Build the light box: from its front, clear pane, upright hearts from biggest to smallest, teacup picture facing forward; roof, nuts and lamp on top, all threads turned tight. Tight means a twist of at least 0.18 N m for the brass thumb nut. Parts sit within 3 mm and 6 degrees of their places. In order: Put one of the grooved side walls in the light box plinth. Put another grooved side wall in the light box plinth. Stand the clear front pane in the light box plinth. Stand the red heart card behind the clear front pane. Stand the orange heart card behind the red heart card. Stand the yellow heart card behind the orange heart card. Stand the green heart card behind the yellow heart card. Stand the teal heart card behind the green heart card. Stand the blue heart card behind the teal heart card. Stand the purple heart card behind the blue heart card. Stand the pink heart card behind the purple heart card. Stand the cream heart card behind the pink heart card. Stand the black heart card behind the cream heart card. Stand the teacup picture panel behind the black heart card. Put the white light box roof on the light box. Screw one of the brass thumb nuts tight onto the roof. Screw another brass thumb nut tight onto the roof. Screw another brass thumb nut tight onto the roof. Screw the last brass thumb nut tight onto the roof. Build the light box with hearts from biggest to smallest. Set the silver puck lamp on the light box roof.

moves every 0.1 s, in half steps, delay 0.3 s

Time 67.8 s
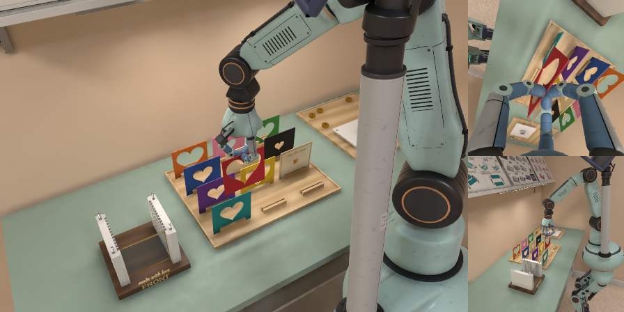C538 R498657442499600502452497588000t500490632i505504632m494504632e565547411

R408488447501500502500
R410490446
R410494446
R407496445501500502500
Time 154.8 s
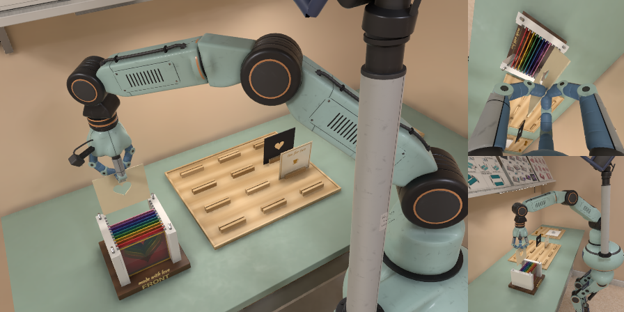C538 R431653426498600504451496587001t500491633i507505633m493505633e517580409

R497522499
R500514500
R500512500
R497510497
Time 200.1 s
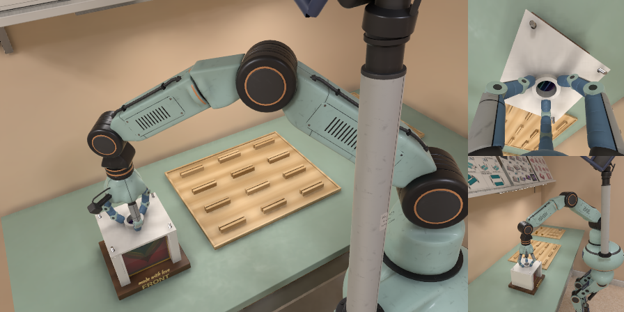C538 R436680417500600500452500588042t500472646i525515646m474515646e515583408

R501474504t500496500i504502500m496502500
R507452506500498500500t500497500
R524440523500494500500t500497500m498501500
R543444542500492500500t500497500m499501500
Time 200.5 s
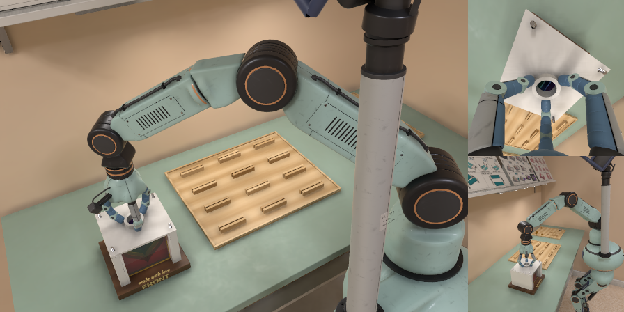C538 R436679418500600500452500588047t500469646i527516646m472516646e515582408

R561458561500488500500i501501500
R573476571501482497500
R575496577501480497500
R578510578500480500500
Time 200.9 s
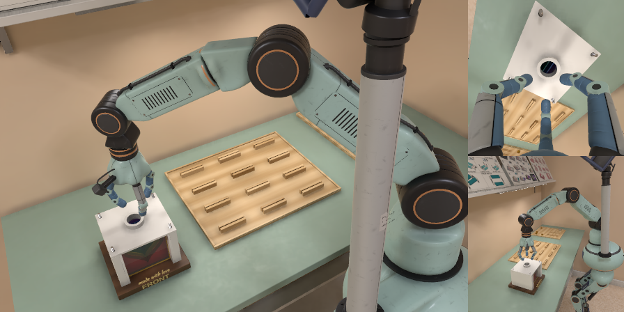C538 R441669422499600500449500586053t500466646i530517646m470517646e521575410

R577520576500478500500
R577524576501476497500
R575526575501476497500
R575526577502476499500
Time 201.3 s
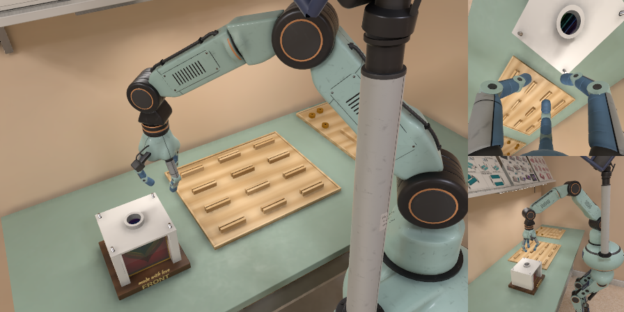C538 R457667438499600500437500578054t500465646i530518646m470518646e532566417

R575524575500476500500
R577526576499474498500
R577526576501472497500
R575524575502472499500
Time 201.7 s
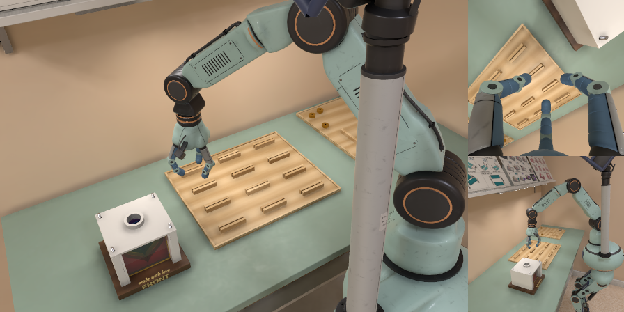C538 R476673457499600500423499563054t500465646i530518646m470518646e542563425

R576522574502472499500
R579522575502472499500
R576522574502472499500
R577524576500470500500
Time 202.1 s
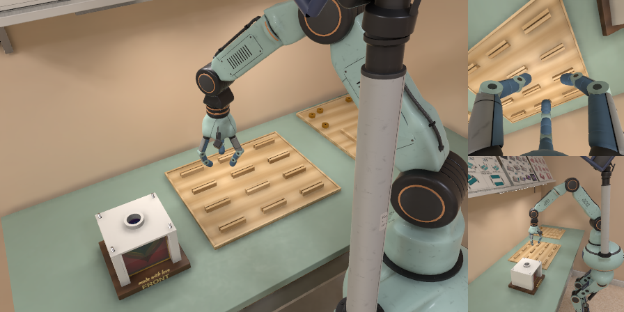C538 R490678471500600500413500548054t500465646i530518646m470518646e546563431

R577524576499470498500
R576524574501472497500
R577524576502472499500
R577524576502470499500
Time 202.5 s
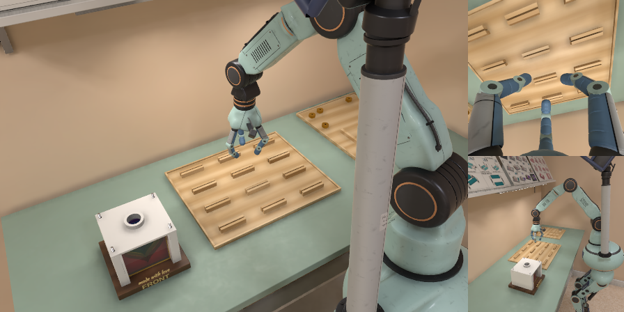C538 R507683487499600500404499528054t500465646i530518646m470518646e552564439

R577522576502472499500
R577522576502472499500
R576522574502472499500
R576524574502474499500
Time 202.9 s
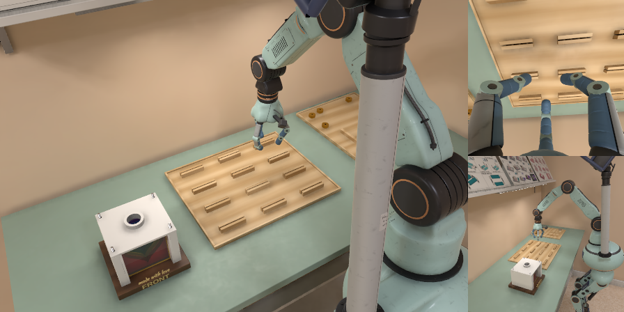C538 R524688504499600500400500507054t500465646i530518646m470518646e557569448

R577524576502474499500
R576524574502476499500
R576524572501476497500
R576522574501476497500
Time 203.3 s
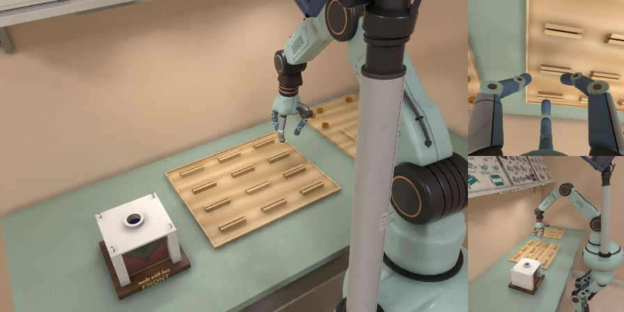C538 R543694522499600500401499484054t500465646i530518646m470518646e566577460

R576522574500478500500
R577524576500480500500
R575524575502482499500
R573522571502482499500
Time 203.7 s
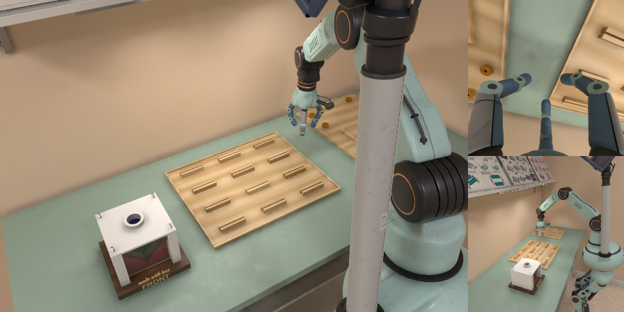C538 R559698539500600500406500466054t500465646i530518646m470518646e573588470

R563520560502486499500
R549516546502490499500
R526508524
hold
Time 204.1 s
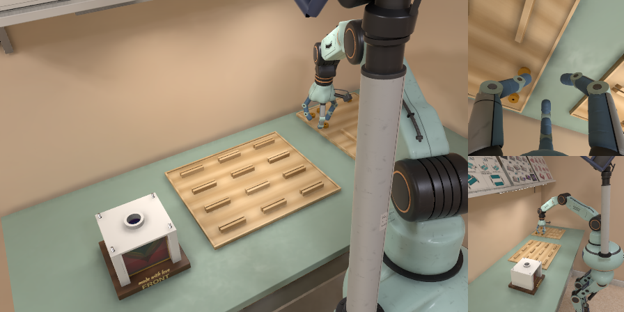C538 R575703554500600499411499453054t500465646i530518646m470518646e581603478

hold
hold
hold
hold
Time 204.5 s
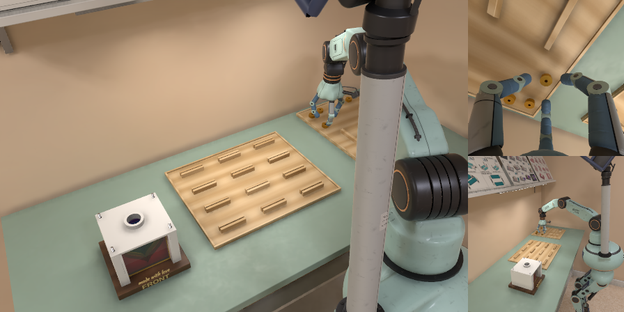C538 R580705559500600500413500451054t500465646i530518646m470518646e583607480

hold
R499516503t500504500i497498500m504498500
R497532503
R496538501t500504500i497498500m504498500
R498532501t500504500i497498500m504498500
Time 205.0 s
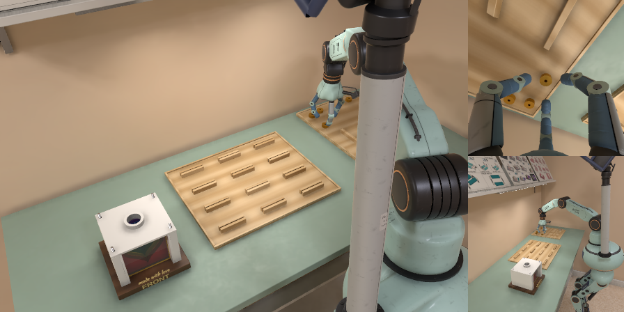C538 R580705559500600500413500451054t500465646i530518646m470518646e583607480

R500520500t500504500i497498500m504498500
Rt500504500i497498500m503498500
R500500500i497498500m502498500
Rt500503499i496497499m504497499
